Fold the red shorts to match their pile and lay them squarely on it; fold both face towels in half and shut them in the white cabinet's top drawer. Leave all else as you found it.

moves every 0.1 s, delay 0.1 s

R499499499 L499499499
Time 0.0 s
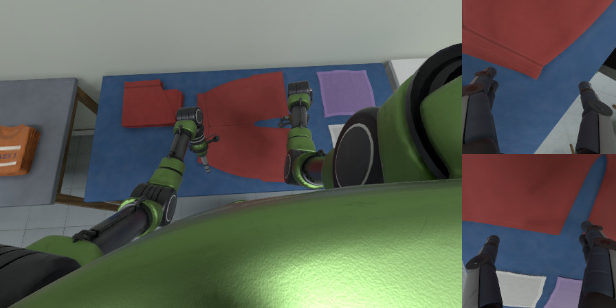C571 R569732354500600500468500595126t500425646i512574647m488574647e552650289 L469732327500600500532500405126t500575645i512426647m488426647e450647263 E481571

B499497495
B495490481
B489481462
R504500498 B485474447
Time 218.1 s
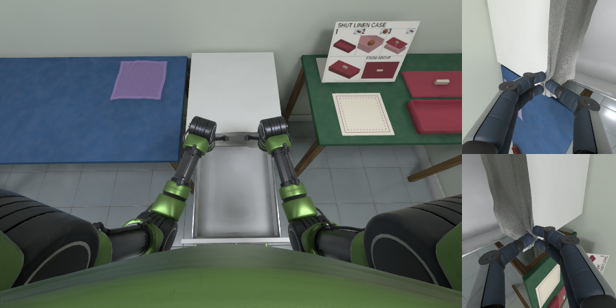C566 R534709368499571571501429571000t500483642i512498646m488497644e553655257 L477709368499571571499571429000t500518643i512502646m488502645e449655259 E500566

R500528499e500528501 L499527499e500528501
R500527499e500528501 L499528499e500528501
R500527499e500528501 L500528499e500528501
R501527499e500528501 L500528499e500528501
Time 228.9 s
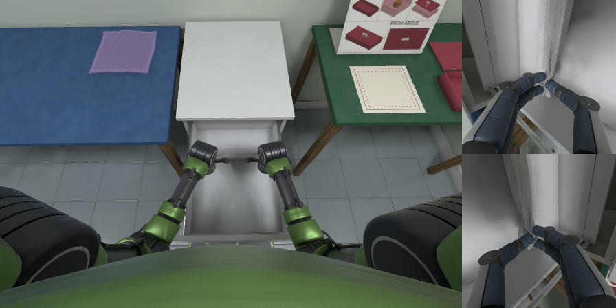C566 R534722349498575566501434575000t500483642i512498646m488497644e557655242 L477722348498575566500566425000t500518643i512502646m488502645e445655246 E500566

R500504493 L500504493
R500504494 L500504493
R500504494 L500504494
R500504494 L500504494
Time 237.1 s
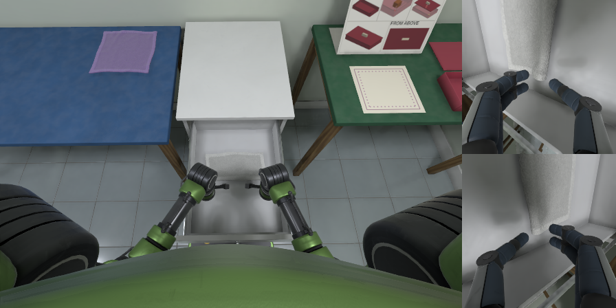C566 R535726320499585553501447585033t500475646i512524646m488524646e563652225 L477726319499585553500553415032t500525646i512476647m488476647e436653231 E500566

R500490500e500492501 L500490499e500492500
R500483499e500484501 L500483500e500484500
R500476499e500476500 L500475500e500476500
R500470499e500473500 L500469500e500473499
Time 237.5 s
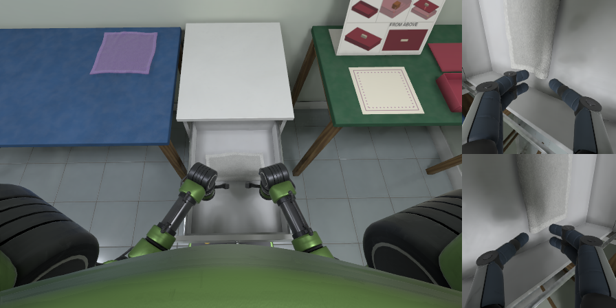C566 R535726320499585553501447585033t500475646i512524646m488524646e563653225 L477726319499585553500553415032t500525646i512476647m488476647e436654231 E500566

R500466499e500472500 L500466499e499472499
R500467500e500472500 L500468499e499472499
R500470499e500472500 L500470499e500472500
R500472500e500472501 L500472499e500472500
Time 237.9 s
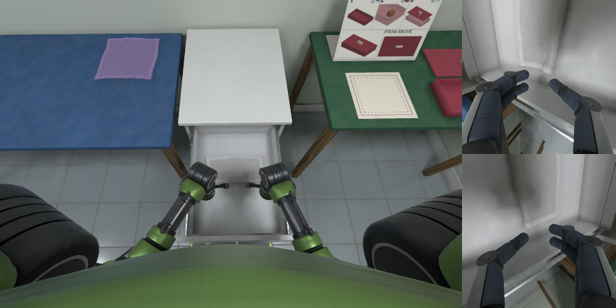C566 R535724320499585553501447585033t500475646i512524646m488524646e564653225 L477724319499585553500553415032t500525646i512476647m488476647e436654231 E500566

R500472500e500472501 L500472500e500472500
R500471499e500472501 L500472500e500472500
R500471499e500472500 L500472500e500472500
R500472499e500472500 L500472499e500472500
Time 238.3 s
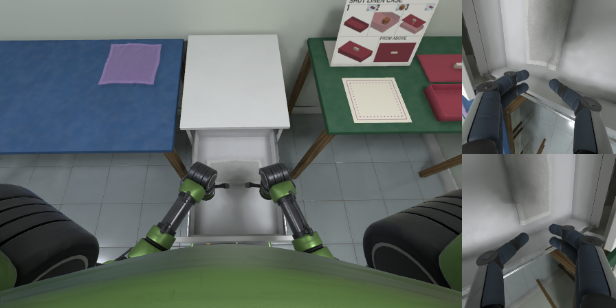C566 R535724320499585553501447585033t500475646i512524646m488524646e564652225 L477724319499585553500553415032t500525645i512476647m488476647e436653231 E500566

R500473499e500472501 L500473499e500472500
R500473500e500472501 L500473499e500472500
R500472500e500472501 L500472499e500472500
R500472500e500472501 L500471500e500472500
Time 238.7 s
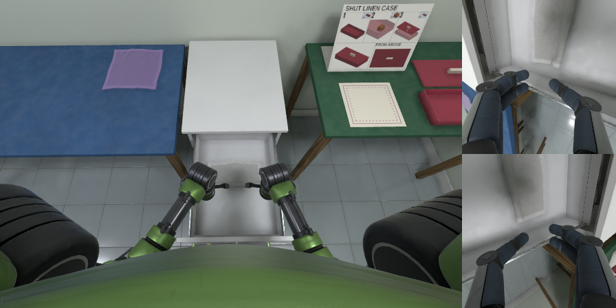C566 R535724320499585553501447585033t500475646i512524646m488524646e564653225 L477724319499585553500553415032t500525646i512476647m488476647e436654231 E500566

R500473499e500472501 L500473500e500472500
R500477499e500472501 L500477500e500472501
R500483499e500478501 L500484499e500478501
hold
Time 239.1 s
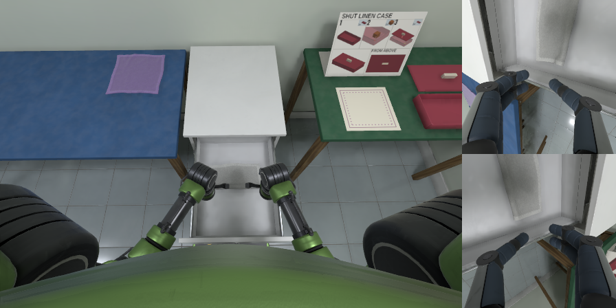C566 R535726320499585553501447585033t500475646i512524646m488524646e563652225 L477726319499585553500553415032t500525646i512476647m488476647e436653231 E500566

L500496499
hold
hold
R502497504499500500500t500494500i500506500m500506500 L502497505499500500500t500506500i500494500m500494500
R505496510498500500500 L504495510498500500500
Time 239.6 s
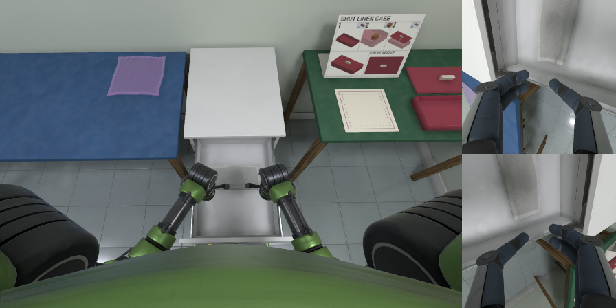C566 R535726320499585553501447585033t500475646i512524646m488524646e563652225 L477726319499585553500553415032t500525646i512476647m488476647e436653231 E500566

R508494517497500500500 L508494518497500500500t500506500
R510493522496500499500 L510493522496501500500
R512491527495500499500 L513492527495501500500
R514491529494500499500 L514490530495501500500
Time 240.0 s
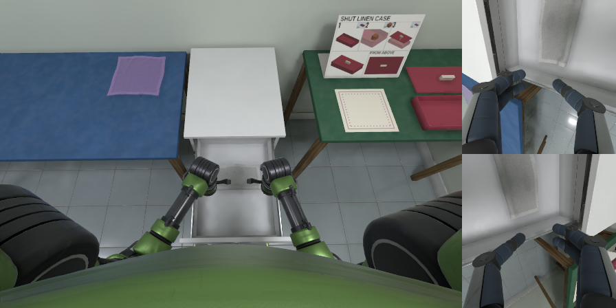C566 R537724325500586550501450586044t500469646i512530646m488530647e560653232 L480724324500587550499550413044t500531646i512470647m488470647e441654238 E500566

R515490530494500500500 L515490532494500500500
R515490530494500500500 L515489532494500500500
R514490529494500500500 L514490530494500500500
R513490527494500500500 L513490527495500500500
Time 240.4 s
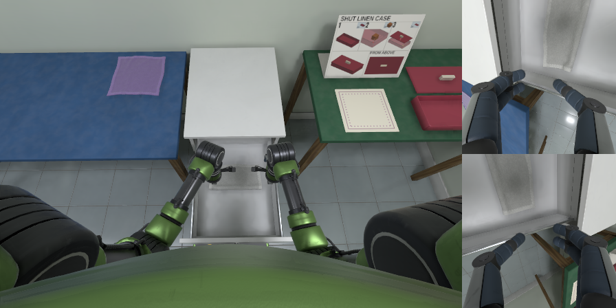C566 R542722335499590544500456590044t500469646i512530646m488530646e556655242 L485721334500590544499544410045t500532646i512470647m488470647e447655250 E500566

R511491523495501500500 L511492523496500500500
R508493518 L509493518497500500500
R505495511498500499500 L505495511
hold
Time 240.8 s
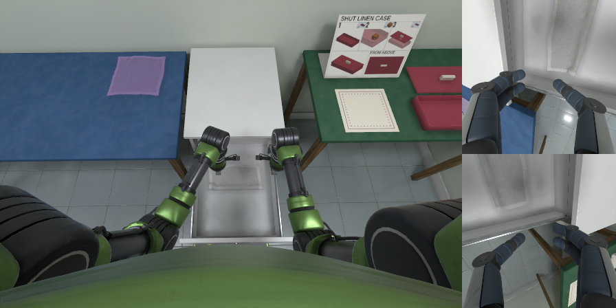C566 R545719342500592540501460592044t500469646i512530646m488530646e555655251 L488719342500592540499540408045t500532646i512470647m488470647e451654258 E500566

L500498501
hold
hold
hold
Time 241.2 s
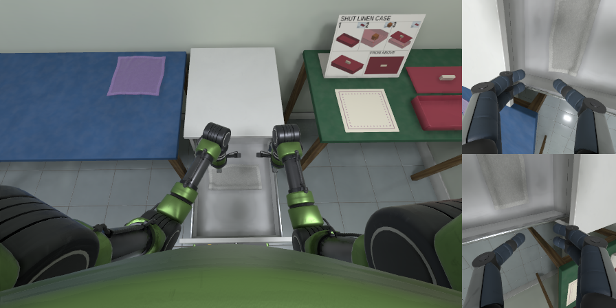C566 R546719343500592539500461592044t500469646i512530646m488530646e555655252 L488719343500592539499539408045t500532646i512470647m488470647e451654259 E500566

B501502500
B502507500
B504514500
B506522500
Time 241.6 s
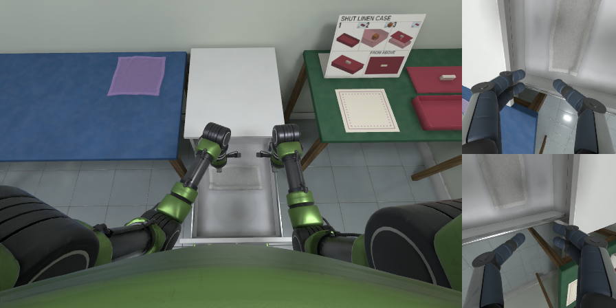C566 R545719343500592539500461592044t500469646i512530646m488530646e554655252 L488719343500592539499539408045t500532646i512470647m488470647e450654260 E500566

R497499500 B509529501
B511536501
B513542501
B514548501
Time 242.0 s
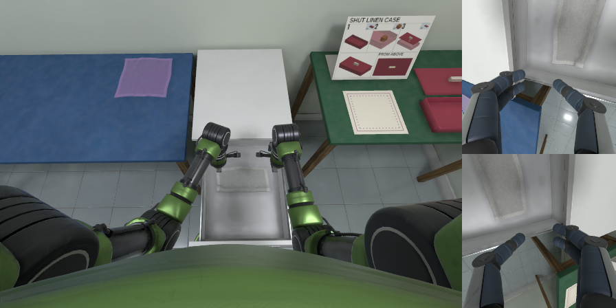C566 R545719343500592539500461592044t500469646i512530646m488530646e552655253 L488719343500592539499539408045t500532646i512470647m488470647e448654260 E500566

B516553501
B517558501
B518562501
B519565501
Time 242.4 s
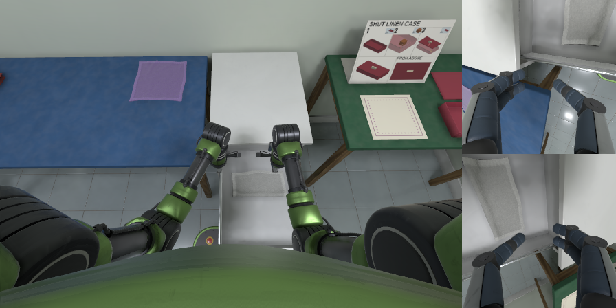C566 R545719343500592539500461592044t500469646i512530646m488530646e554655252 L488719343500592539499539408045t500532646i512470647m488470647e450654260 E500566

B520567501
B521569501
B521570501
B521571502
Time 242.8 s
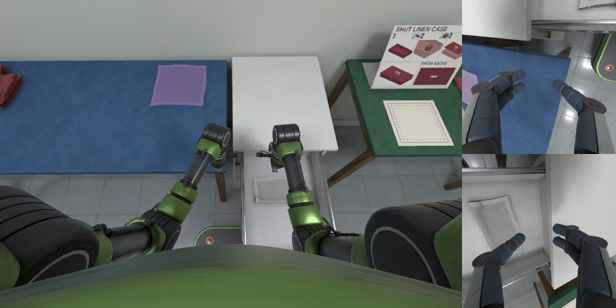C566 R546719343500592539500461592044t500469646i512530646m488530646e555655252 L488719343500592539499539408045t500532646i512470647m488470647e451654259 E500566

B521570502
B520568501
B520566501
B519563501
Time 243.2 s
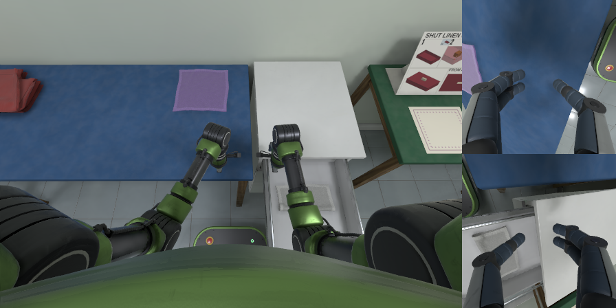C566 R546719343500592539500461592044t500469646i512530646m488530646e556655251 L489719343500592539499539408045t500532646i512470647m488470647e452654259 E500566

B518559501
B516555501
B514550501
B513544501
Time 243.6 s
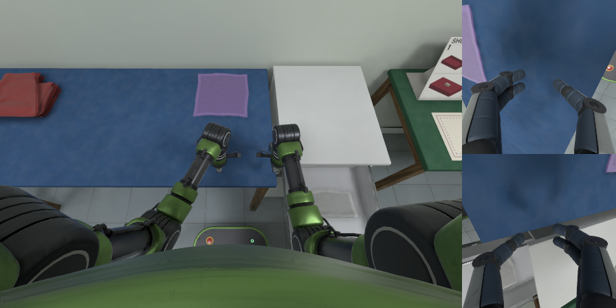C566 R546719343500592539500461592044t500469646i512530646m488530646e553655252 L489719343500592539499539408045t500532646i512470647m488470647e449654260 E500566

B511537501
B509531501
B507524500
B505517500
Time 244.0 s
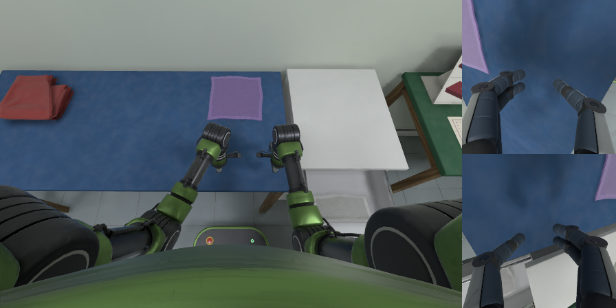C566 R546719343500592539500461592044t500469646i512530646m488530646e555655252 L489719342500592539499539408045t500532646i512470647m488470647e451654259 E500566

B503509500
B504503500
B513500500
B526501500
